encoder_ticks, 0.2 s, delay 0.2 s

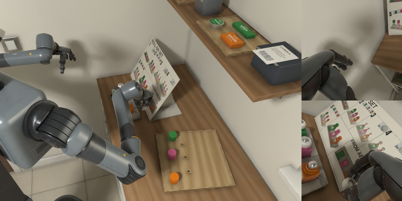R joints 14 42 -31 114 16 -74 49, 568 -217 133, 0 0 -100, 100 -8 0, 24, tips 17 27 123, 25 67 125, 6 68 124, -14 42 56. L joints 26 65 -36 129 33 -85 72, 544 236 237, 0 0 -100, -97 -26 0, 96, tips 17 13 122, 29 -106 123, 6 -107 125, -18 -107 121. Torso joints 761. Camera -224 -674 1059, 64 33 -70, 48 -88 2
2211,2525,1694,3343,2230,1201,2611,24,17,27,123,25,67,125,6,68,124,-14,42,56,2349,2786,1640,3511,2424,1081,2871,96,17,13,122,29,-106,123,6,-107,125,-18,-107,121,761

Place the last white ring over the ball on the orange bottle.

2309,2431,1596,3286,2182,1161,2648,9,19,46,118,24,57,122,6,58,121,-13,43,56,2348,2786,1639,3511,2424,1082,2871,96,17,13,122,29,-106,123,6,-107,125,-18,-107,121,762
